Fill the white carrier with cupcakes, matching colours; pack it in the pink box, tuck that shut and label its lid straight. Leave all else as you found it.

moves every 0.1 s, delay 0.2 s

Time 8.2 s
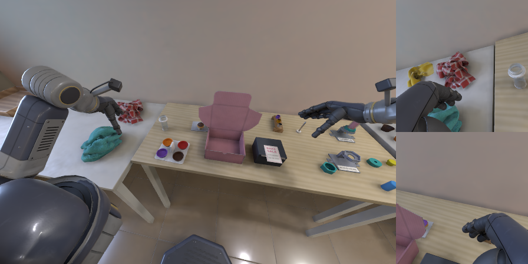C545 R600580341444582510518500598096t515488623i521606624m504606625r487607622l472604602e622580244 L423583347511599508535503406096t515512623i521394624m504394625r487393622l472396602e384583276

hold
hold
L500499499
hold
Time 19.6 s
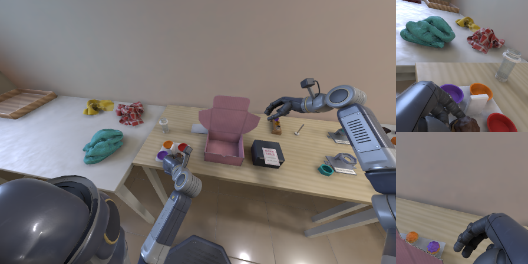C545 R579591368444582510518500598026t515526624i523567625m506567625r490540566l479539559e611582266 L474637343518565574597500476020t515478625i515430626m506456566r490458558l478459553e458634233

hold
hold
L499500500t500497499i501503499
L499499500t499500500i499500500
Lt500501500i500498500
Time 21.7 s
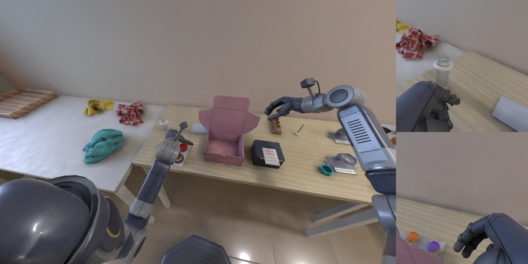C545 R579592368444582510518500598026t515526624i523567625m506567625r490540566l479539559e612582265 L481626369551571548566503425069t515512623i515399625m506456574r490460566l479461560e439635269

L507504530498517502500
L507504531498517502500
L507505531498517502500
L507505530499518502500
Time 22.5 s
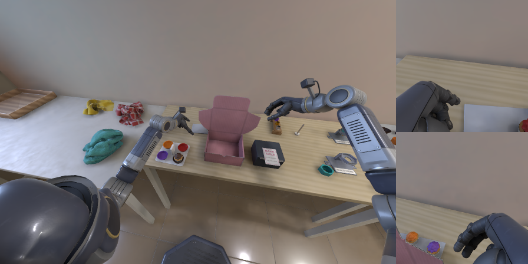C545 R579592368444582510518500598026t515526624i523567625m506567625r490540566l479539559e612582265 L488630395562578512517501401069t515512623i515399625m506456574r490460566l479461560e424616299

L504503515500508501500e506485518
L502501506
hold
L501500499500500500500
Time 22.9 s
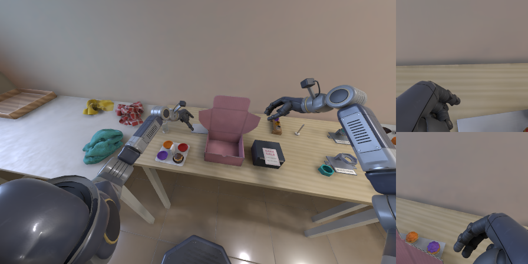C545 R579592368444582510518500598026t515526624i523567625m506567625r490540566l479539559e612582265 L490632403561579500500500400069t515512623i515399625m506456574r490460566l479461560e425609307

hold
L500500499
hold
hold
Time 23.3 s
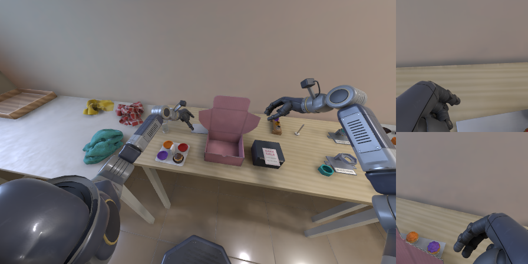C545 R579592368444582510518500598026t515526624i523567625m506567625r490540566l479539559e612582265 L491632404561579500500500400069t515512623i515399625m506456574r490460566l479461560e426609308

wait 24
L503505498
L505512498
L506519498
L506522498
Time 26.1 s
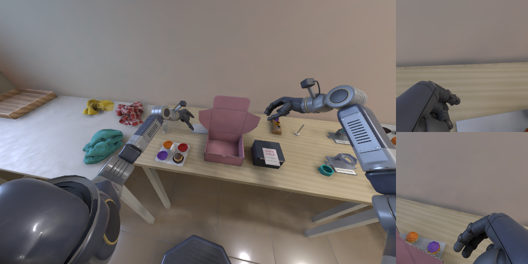C545 R579592368444582510518500598026t515526624i523567625m506567625r490540566l479539559e612582265 L492634403561579500500500400069t515512623i515398625m506456574r490460566l479461560e427610307

L504519499
L501512499
L500506499
hold
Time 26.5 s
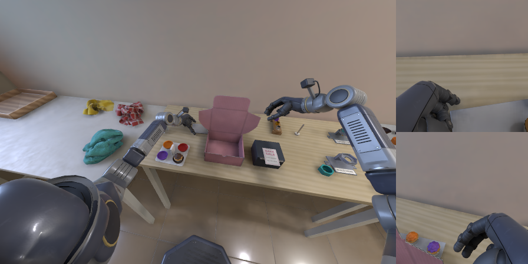C545 R579592368444582510518500598026t515526624i523567625m506567625r490540566l479539559e612582265 L494642403561579500500500400069t515512623i515398625m506456574r490460566l479461560e429613306

Li500495498
Li499494498
Lt498500500
Lt498499500i499494498
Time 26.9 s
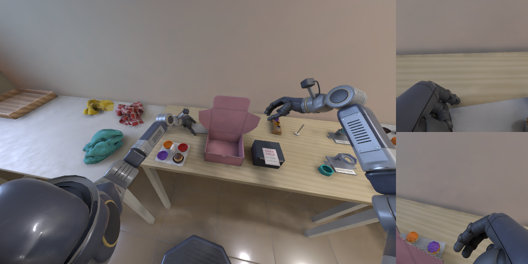C545 R579592368444582510518500598026t515526624i523567625m506567625r490540566l479539559e612582265 L494643404561579500500500400071t516513623i516397625m506456574r490460566l479461560e429613306

hold
Lt498491502i500503501
Lt499489502i500513502
Lt499489502
Lt499491501i500512501
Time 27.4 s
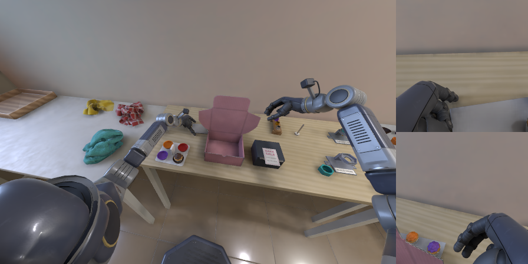C545 R579592368444582510518500598026t515526624i523567625m506567625r490540566l479539559e612582265 L494643404561579500500500400071t516512623i515395624m506456574r490460566l479461560e429613306

Lt498493500
Lt498494500
Li499503501
Lt498493501i500508501r500500499l500500499
Lt498488501i500513501m500500497r500500497l500500497
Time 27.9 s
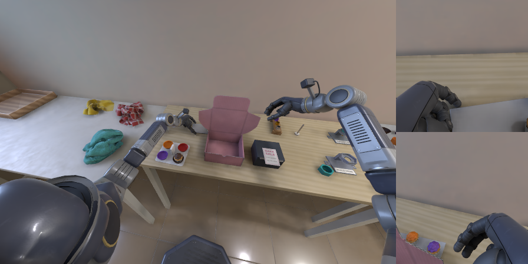C545 R579592368444582510518500598026t515526624i523567625m506567625r490540566l479539559e612582265 L494642404562579500500501400056t517502624i516405625m506456574r490460566l479461560e429613306

Lt498484502i500517501
Lt498485501m500500497r500500497l501500497
L497503501499500503500t498485501m500500497r500500497l501499497
L493502506500500507500m500500497
L486502512500500513500t497487500i499512500m500500497r500500497l500500498
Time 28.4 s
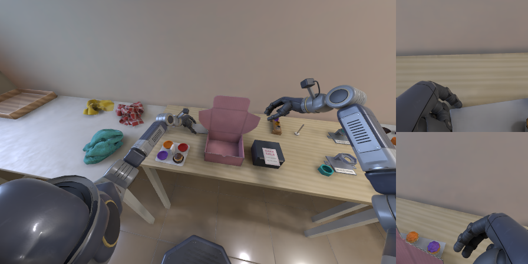C545 R579592368444582510518500598026t515526624i523567625m506567625r490540566l479539559e612582265 L493642404561580500500500400054t518501625i516408626m506456570r490460562l479461556e429612307

L480503518499499517500t496492500i499505500m500500497r500500497l500500498
L475502521500499519500t494492500i499503500m500500497r500499498l500499498
L471503522500500519500t495487500i499505499m500499498e504474520
L468503521500500517500t494489501i499505500m500499498r500499499l500499499e504476517
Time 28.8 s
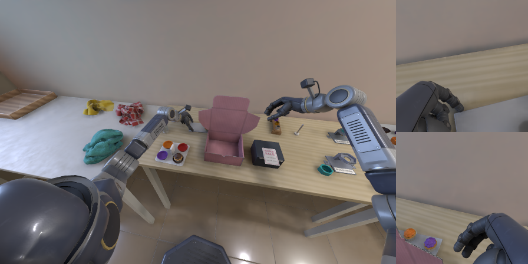C545 R579592368444582510518500598026t515526624i523567625m506567625r490540566l479539559e611582266 L486642411542591500500500400050t521500624i516414626m506456566r490460559l479460553e430604314

L466503519500499515500t494491501i499503500r500499499e505480513
L464504517501499511500t493493500i499501500m500500501l500500501e504485509
L462504515501500508500t493494500i499500500m500501502r500500501
L460504512501500506500t493495500i500499500m500501504r500500503l500501503
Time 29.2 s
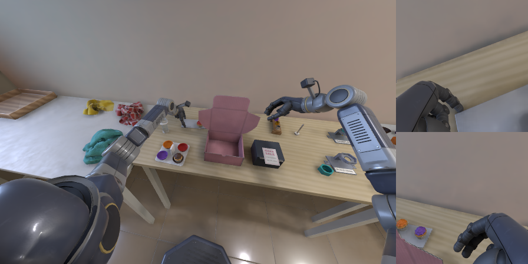C545 R579591368444582510518500598026t515526624i523567625m506567625r490540566l479539559e611582266 L472642420523597500500500400050t522500624i516414626m506455565r490458558l478459552e431594320

L461505510m500501504r500501503
L467505507t493496501i500499500r500501503l501501503
L476504505t492496501i499496500m500500506r500501505l501501504
L486504503t491494501l500501504
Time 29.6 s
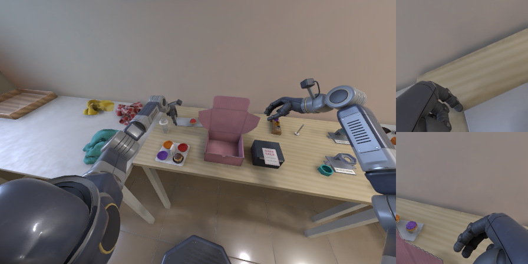C545 R579592368444582510518500598026t515526624i523567625m506567625r490540566l479539559e611582266 L458642425519598499500499400052t522502624i516413626m506457569r490459561l478460556e431591322

Li499495499r500500502l500500502
Lt498498500i500499500r500500501l500500501
Lt498493500i500506500m500500499r500500499l500500499
L500499499500500500500t499488500i501512500m500500497r500500497l500500497
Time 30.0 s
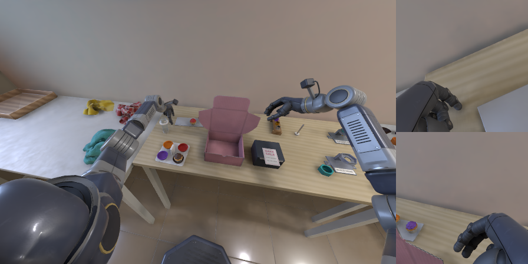C545 R579592368444582510518500598026t515526624i523567625m506567625r490540566l479539559e612582265 L455642426518598500500500400051t517499625i515409625m506456574r490460565l479461559e431590322

Lt499486500i501514500l501500497
L500500499t500488500m500500497r500500497l501499497
Lm500500497r500500497l501499498
Lm500500497l500499498
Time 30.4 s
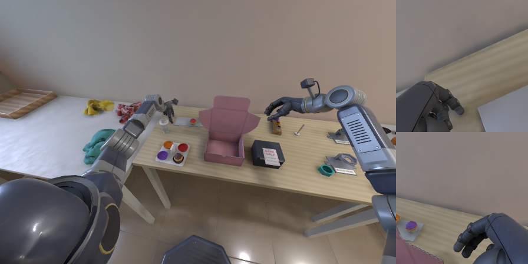C545 R579592368444582510518500598026t515526624i523567625m506567625r490540566l479539559e612582265 L455642425518598500500500400033t516487625i516422626m506456571r491460562l479461556e432590322

Lt499507500i499492500m500500504r500500503l500500502
Lt498515499i499486500
Lt498517499
Lt499515499r500500502l500500502
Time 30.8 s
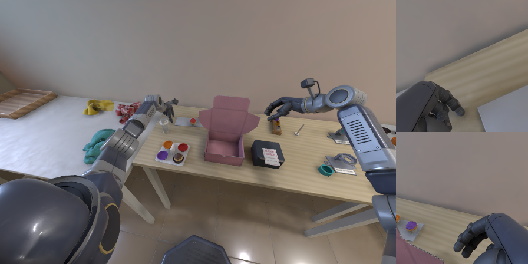C545 R579592368444582510518500598026t515526624i523567625m506567625r490540566l479539559e612582265 L455642426518598500500500400038t516489625i515416626m506457573r491460563l479460557e432590322

L499498498t500497500i500503500r499500502l500501503
L499492498t500487501i500509500l500501502
L502484497501499499500t500493501i500503500
L508477492502496495500t501490500i501508500m500500497r500499498l500500498
